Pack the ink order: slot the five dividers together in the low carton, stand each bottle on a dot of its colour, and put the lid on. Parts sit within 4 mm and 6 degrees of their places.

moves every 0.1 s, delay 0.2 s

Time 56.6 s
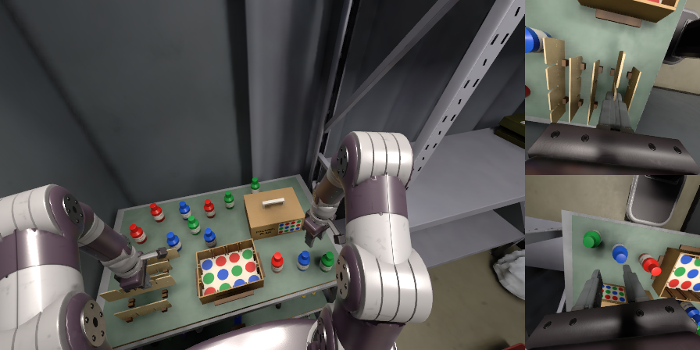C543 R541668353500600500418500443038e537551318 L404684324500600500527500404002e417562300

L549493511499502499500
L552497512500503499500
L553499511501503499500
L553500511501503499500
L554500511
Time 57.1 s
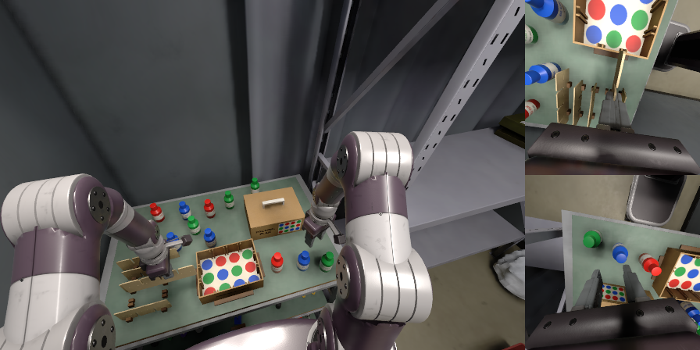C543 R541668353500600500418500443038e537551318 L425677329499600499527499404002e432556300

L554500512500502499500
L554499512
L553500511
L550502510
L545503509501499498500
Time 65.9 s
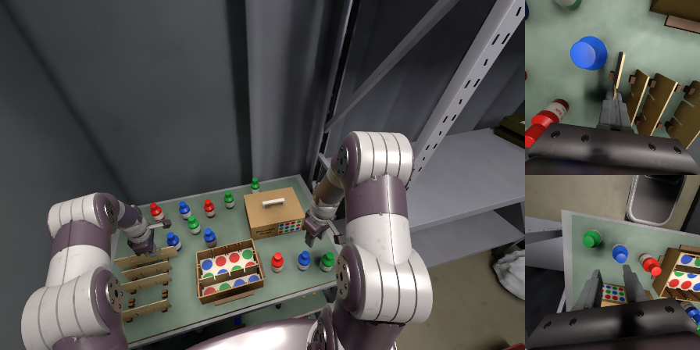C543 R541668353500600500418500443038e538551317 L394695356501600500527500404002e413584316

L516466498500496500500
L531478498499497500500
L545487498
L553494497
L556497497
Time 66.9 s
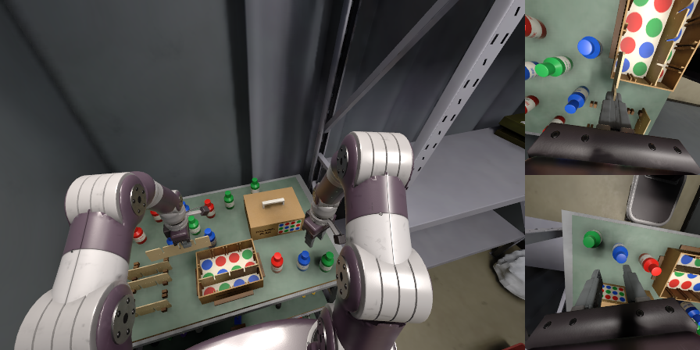C543 R541668353500600500418500443038e537551318 L433677354500600500529500404002e436565311

L556500497500502499500
L554502497501502499500
L548504497501502499500
L534507498
L520509499500500499500
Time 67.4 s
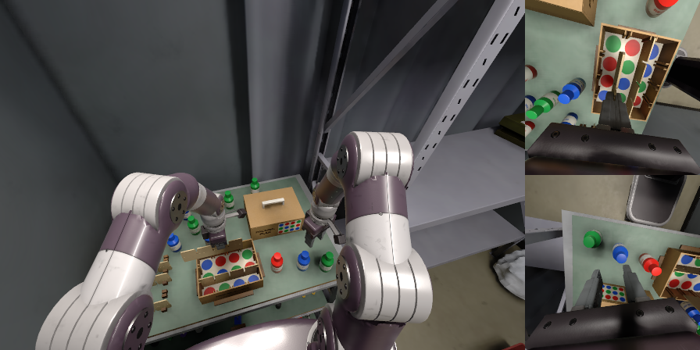C543 R541668353500600500418500443038e537551318 L462677353499600500525500403002e453565310

L508506499
hold
hold
L500499499
L500500499500500501500
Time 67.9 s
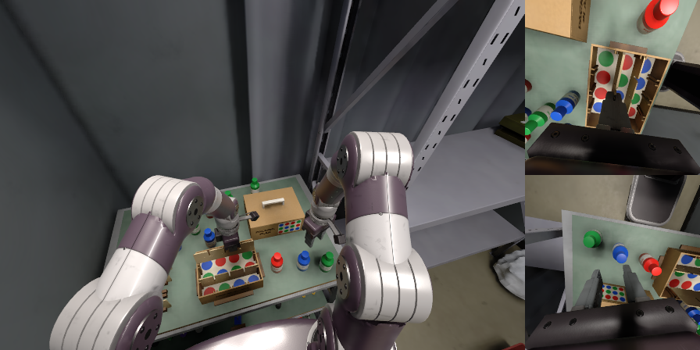C543 R541668353500600500418500443038e537551318 L470680352500600500525500403002e459567311

L500504499499499503500
L499508499499499505500
L499509499
L500507499
L501505499500500499500
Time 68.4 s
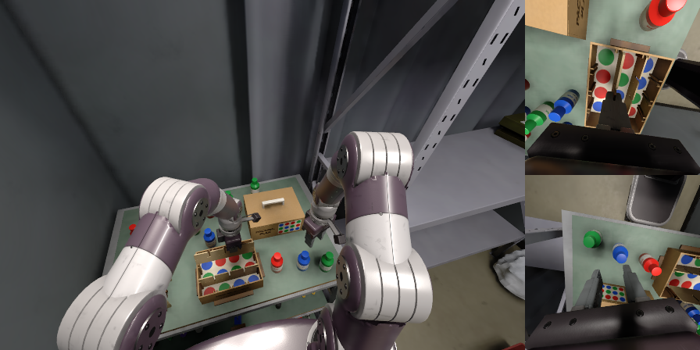C543 R541668353500600500418500443038e537551318 L470683353495600499526500403002e460570312

L501503499501500498500
L500505499501500498500
L499509499501500498500
L498516499501500497500
L497522498
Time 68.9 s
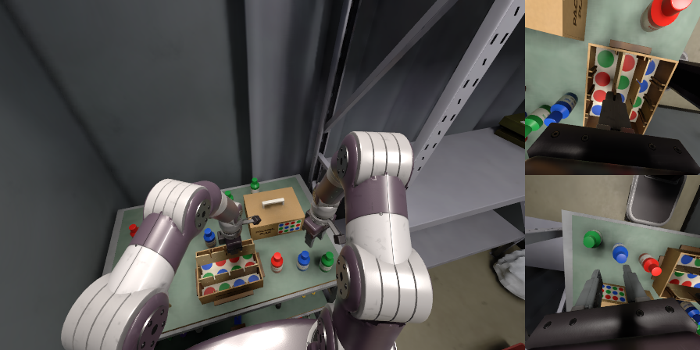C543 R541668353500600500418500443038e537551318 L470686353497600500526500403002e461572313

L497524498
L499522499500500499500
L500517499
L499511499
L499505499
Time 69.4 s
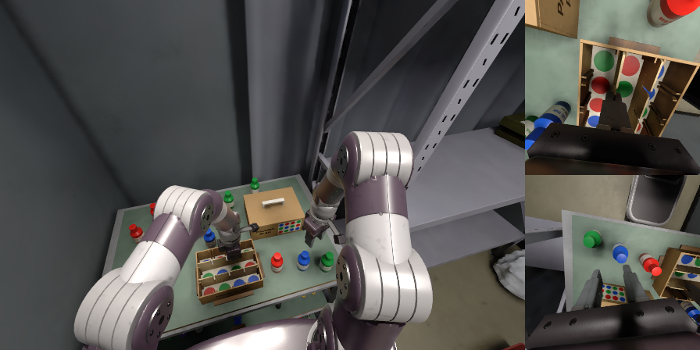C543 R541668353500600500418500443038e537551318 L470698352500600500526500403002e460580317

hold
hold
hold
L499501499500500500513
L499499499
L499492498500502501500
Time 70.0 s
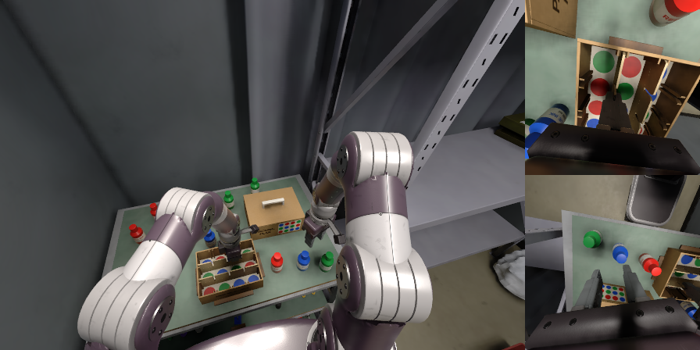C543 R541668353500600500418500443038e537551318 L469700353501600500526500403002e460582318

L499482498500505501500
L498479497501505500500
L493482495500504500500
L482487488500504500500
L470490482500504500500
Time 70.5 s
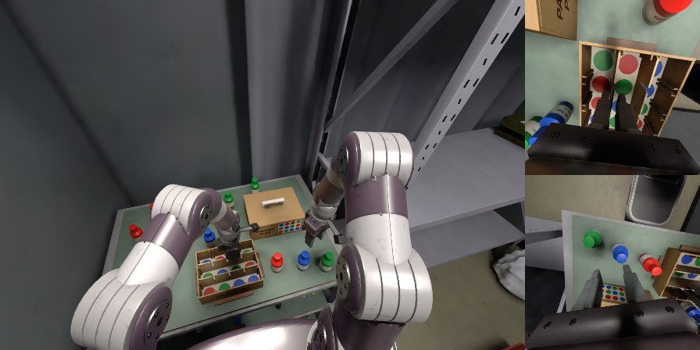C543 R541668353500600500418500443038e537551318 L469693352500600501520501402015e459576315

L460493476500503500500
L455495472500503500507
L453497471
L452498471
Re500500499 L452499471e468491495
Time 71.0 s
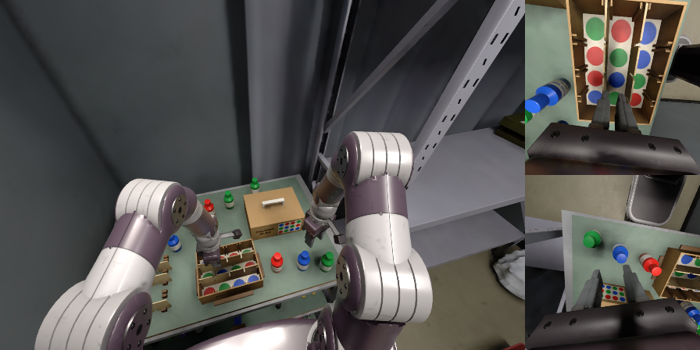C543 R541668353500600500418500443038e537551318 L453689343501600501514501401015e449569311

L453499471499499501500
L453499471499497501500
L453500471500496501500
L453500471500496501500
L453500471499496501500
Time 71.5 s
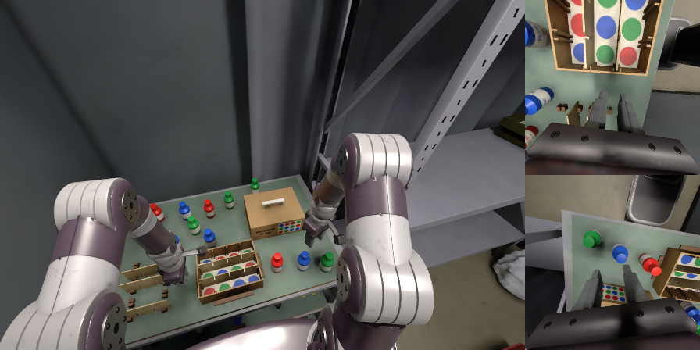C543 R541669353500600500418500443038e537551318 L428689328501600500515500401022e431565307

L455500473499495501500
L459499475500495501500
L469499480500496501500
L480500487
L490500493499499501500
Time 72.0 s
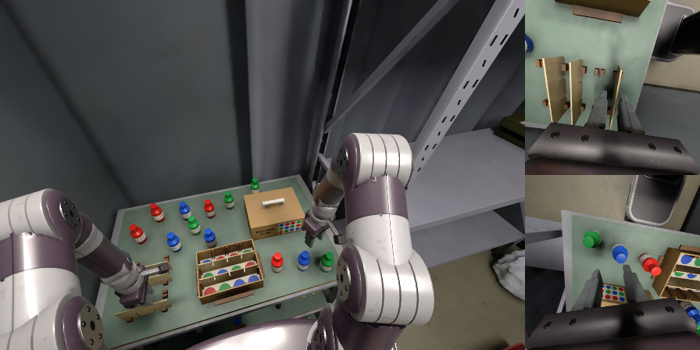C543 R541669353500600500418500443038e538551318 L404689314501600501523501403022e413564298

hold
hold
hold
L501506500500499500500
L502514500
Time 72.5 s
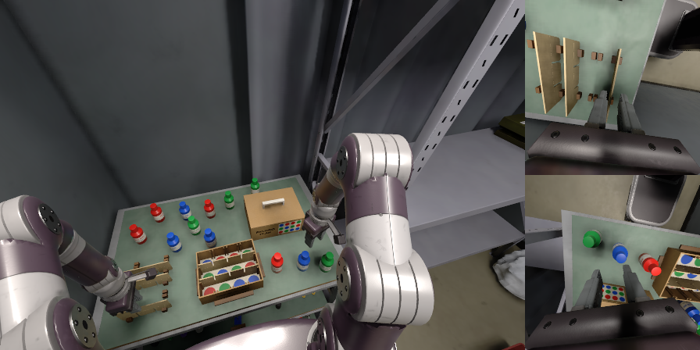C543 R541669353500600500418500443038e537551318 L399689310500600500525500403022e409564296

L502519499500499499500
L501521499
L500519500
L500514499
L500507499
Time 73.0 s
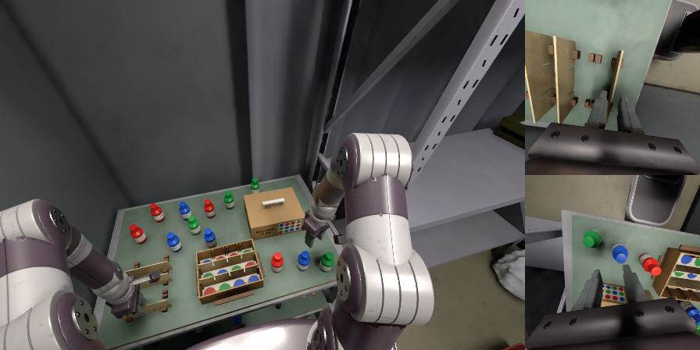C543 R541669353500600500418500443038e538551318 L400698310501600499527499404022e407573300

hold
L501499499
L501499499500500500478
hold
hold
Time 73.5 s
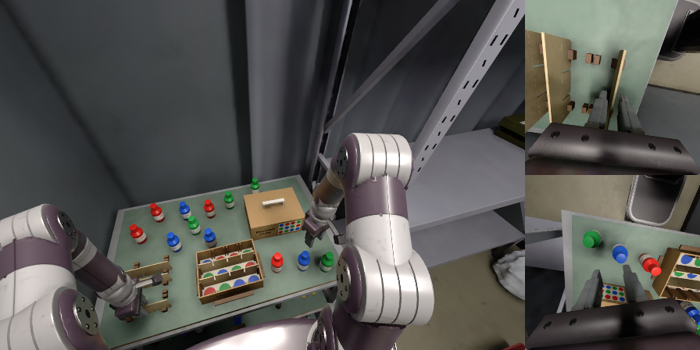C543 R541669353500600500418500443038e537551318 L400701311501600500527499404022e406575301

hold
hold
hold
hold
L500490499
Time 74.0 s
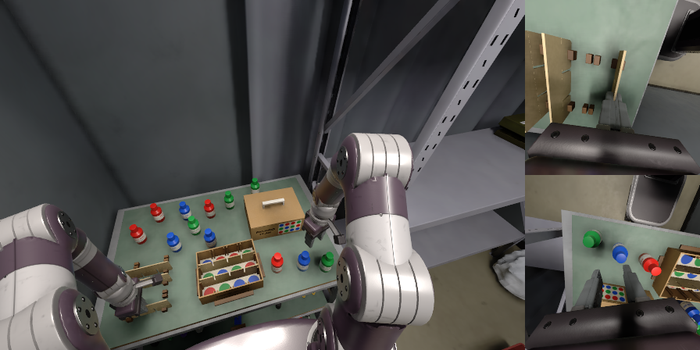C543 R541669353500600500418500443038e538551318 L400701311501600500527499404002e406575301

L500478499
L501465499
L502457499500501500500
L507459502500506500500
L514468505499511500500
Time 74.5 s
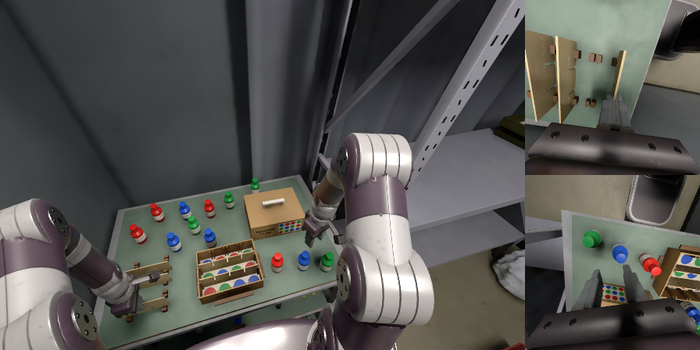C543 R541669353500600500418500443038e538551318 L400693311501600500527500404002e409567298

L521479509499515500500
L527487513500518500500
L530494514500519500500
L530498514500519499500
L530499513501520499500
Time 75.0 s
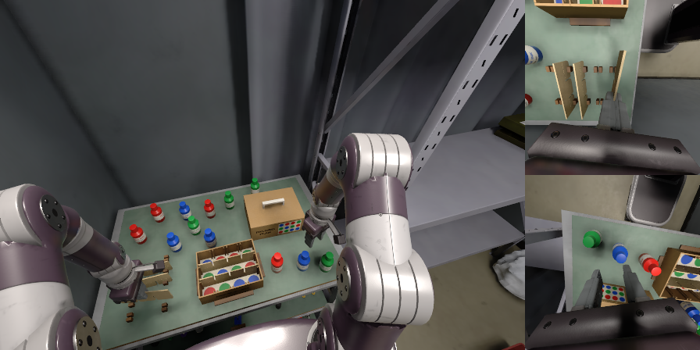C543 R541669353500600500418500443038e537551318 L408678315500600499506499400002e420555293

L530499513501520499500
L531500514500520499500
L532500515500519499500
L532500515501519500500
L532500514501520500500
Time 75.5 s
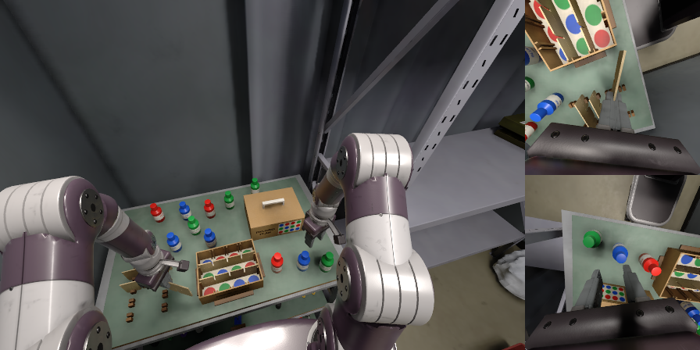C543 R541669353500600500418500443038e537551318 L424677322500600499469499405002e431555298

L533500515500519499500
L534499515500519499500
L535499516501520499500
L535500516501520499500
L536500517500519499500
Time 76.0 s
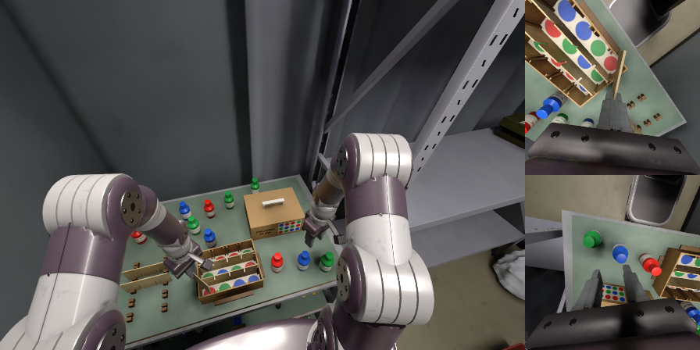C543 R541669353500600500418500443038e537551318 L441677330499600499438499421002e442556301

L537500517500519499500
L539500518501520499500
L540500518501520499500
L541501518500519500500
L538503517500517500500
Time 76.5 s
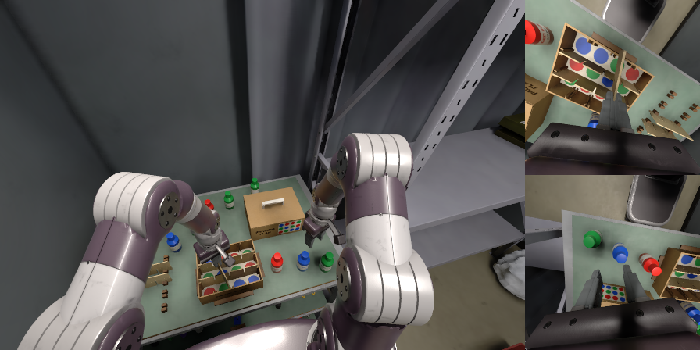C543 R541669353500600500418500443038e537551318 L460677339499600500415499448002e454560305

L529506513501514499500
L518508508501509499500
L508506503
hold
hold
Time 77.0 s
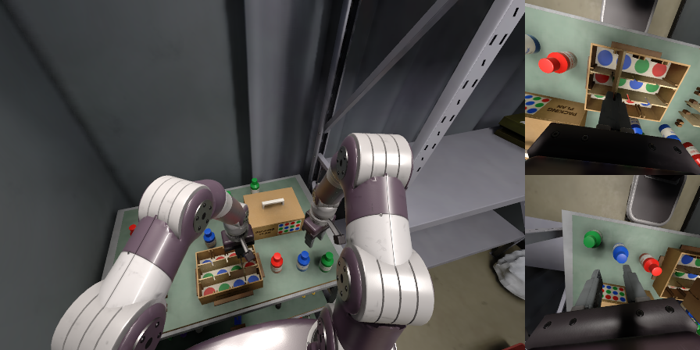C543 R540669353500600500418500443038e537551317 L477680347499600500404499473002e463566308

hold
hold
hold
L498500499
hold
hold
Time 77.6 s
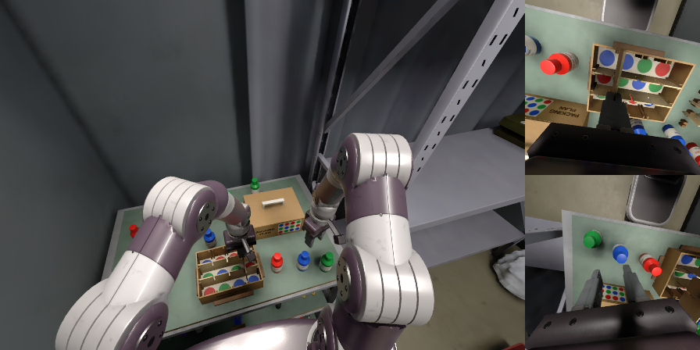C543 R541669353500600500418500443038e537551317 L478681348499600500403499474002e464567309

hold
L498500500499500499500
L497501500
L498502499
L499504499
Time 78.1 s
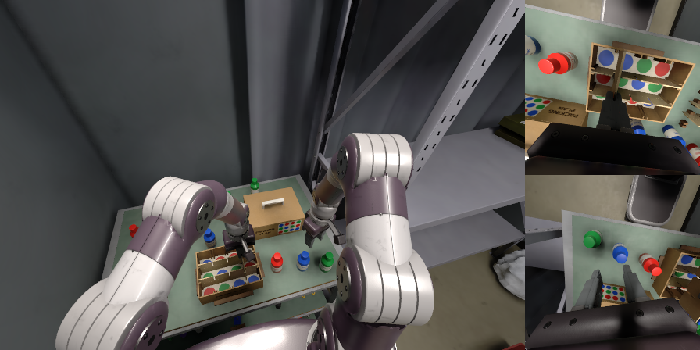C543 R541669353500600500418500443038e537551318 L477681348500600499403500474002e463567309

L499508499
L499513499
L499519498
L499525499
L499528499
